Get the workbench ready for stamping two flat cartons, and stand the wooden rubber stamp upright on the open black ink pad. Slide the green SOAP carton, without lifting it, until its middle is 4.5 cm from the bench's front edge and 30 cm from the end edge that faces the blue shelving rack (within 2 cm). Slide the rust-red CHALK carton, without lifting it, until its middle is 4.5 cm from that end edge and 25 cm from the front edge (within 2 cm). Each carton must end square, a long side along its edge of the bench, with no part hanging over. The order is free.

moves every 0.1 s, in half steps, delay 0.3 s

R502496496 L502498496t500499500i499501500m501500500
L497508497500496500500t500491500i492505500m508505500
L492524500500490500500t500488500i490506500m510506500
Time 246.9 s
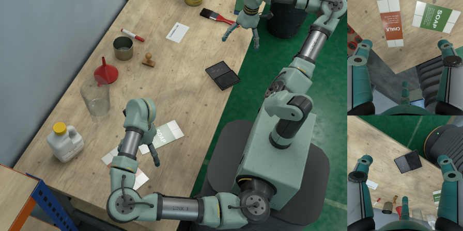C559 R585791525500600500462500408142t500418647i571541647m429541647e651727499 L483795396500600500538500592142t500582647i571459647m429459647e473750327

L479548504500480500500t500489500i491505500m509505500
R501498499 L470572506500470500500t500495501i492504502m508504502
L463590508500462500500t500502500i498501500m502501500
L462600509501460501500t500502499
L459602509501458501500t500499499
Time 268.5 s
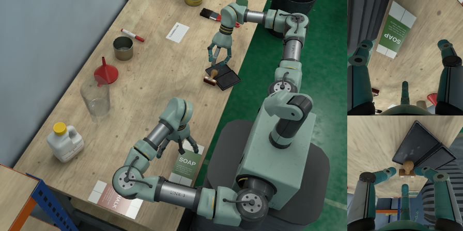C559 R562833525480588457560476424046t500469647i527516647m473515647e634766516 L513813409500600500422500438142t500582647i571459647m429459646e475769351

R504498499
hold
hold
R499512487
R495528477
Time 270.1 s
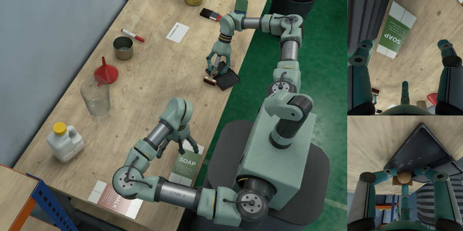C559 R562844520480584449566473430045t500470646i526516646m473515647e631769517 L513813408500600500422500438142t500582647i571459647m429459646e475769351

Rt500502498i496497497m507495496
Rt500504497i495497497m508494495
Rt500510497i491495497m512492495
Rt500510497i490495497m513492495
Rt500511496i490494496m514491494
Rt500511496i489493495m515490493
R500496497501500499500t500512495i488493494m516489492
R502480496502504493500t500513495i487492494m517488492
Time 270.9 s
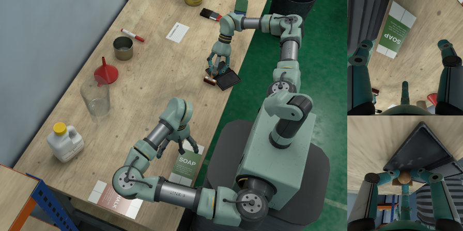C559 R562844520480583448566473430028t500478646i518511646m480513647e631769517 L513813408500600500422500438142t500582647i571459647m429459646e475769351

R500460494502508490500i486491493m518487491
R500440492502516484500t500512495i487492494m516489492
R503432489502520479500m514491493
R506442489501524475500
R507460490501526472500t500513494i487491493m515490492
R506474492501528469500t500515493i485490492m517489491
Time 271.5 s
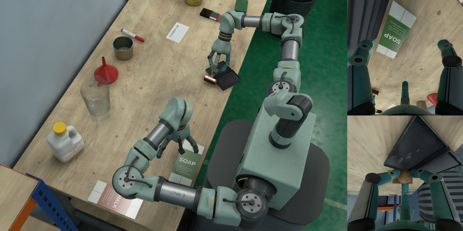C559 R562839520483585450562470427026t500479646i517511646m482511646e632768517 L513814409500600500422500438142t500582647i571459647m429459646e475769351

R506478494501528469500t500517492i483489490m518488489
R507480493501528469500i482488490m519487489
R509480492501530469500
R510480490502530468500t500515493i485489492m516489491
R512480492502530468500t500516493i484488491m518488490
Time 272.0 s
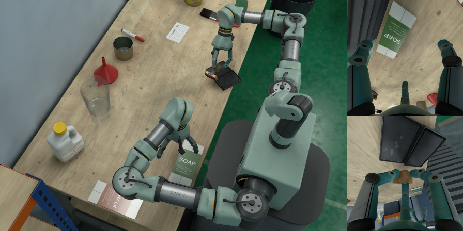C559 R563831518492588453538459417026t500479646i517511646m482511646e632767517 L513813408500600500422500438142t500582647i571459647m429459646e475769351

R510480493501528469500t500517492i483488490m519487489
R510482493501528469500
R509484492501528469500
R510484490501528469500t500513495i489491494m513490493
R510486490501530469500
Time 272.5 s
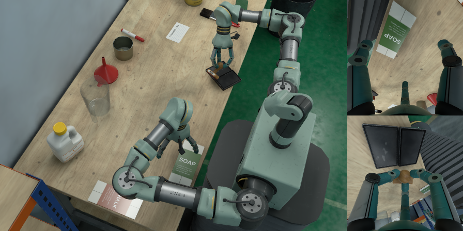C559 R566827517503589455507455411026t500479646i517511646m482511646e630767518 L513813408500600500422500438142t500582647i571459647m429459646e475769351

R510486493502530468500i489490494
R510488493502528468500m513491493
R510490493501528469500
R509492492501528469500
R509494492501530469500
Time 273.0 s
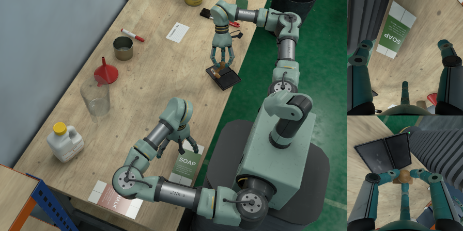C559 R568824516514587453476457413026t500478647i517510646m482510646e626767518 L513813408500600500422500438142t500582647i571459647m429459646e475769351

R509494492502528468500
R510496493502528468500
R509496492501528469500
R510498493502530470500
R510500493502530470500
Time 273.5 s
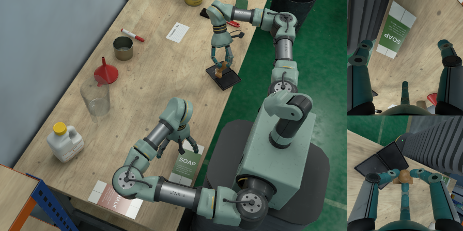C559 R570823515525583450446469422026t500478647i518510646m482510646e621768519 L513813409500600500422500438142t500582647i571459647m429459646e475769351

R512502492502530468500e482500504
R510502490502528468500
R509500492501528469500
R509502492501528469500t500514494i490490495m512490494
R510502493501530469500
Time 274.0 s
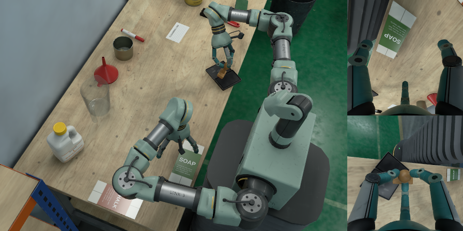C559 R572823514532577444426484435026t500478647i518510646m482510646e619769520 L513813408500600500422500438142t500582647i571459647m429459646e475769351

R510504493504530469500
R509502492504530469500
R509504492501528469500
R509504492501528469500
R507504493501526472500
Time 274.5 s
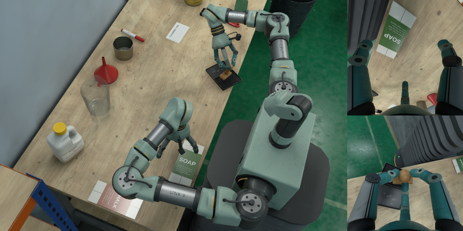C559 R574824513536569438411504454026t500478647i518510646m482510647e616770520 L513813408500600500422500438142t500582647i571459647m429459646e475769351

R506504494502524476500
R506512494502516484500
R506520494
R506518494
hold
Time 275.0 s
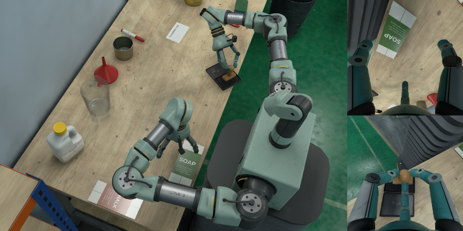C559 R576825512537561430407526473026t500478647i518510646m482510647e614771520 L513813409500600500422500438142t500582647i571459647m429459646e475769351

R502500496
hold
hold
R502498496504500502500
R500500497508500506500
R500502497513500507500
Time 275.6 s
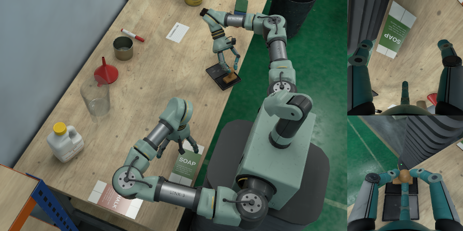C559 R576828512537561429407529476026t500478647i518510646m482510647e614773520 L513813408500600500422500438142t500582647i571459647m429459646e475769351

R500502497513500507500
R499504496508500506500
R499506496t500511495i492492496m508492496
R499506496t500504499i497497499m503497499
R500502497501500501500t500499500i501500500m499500500
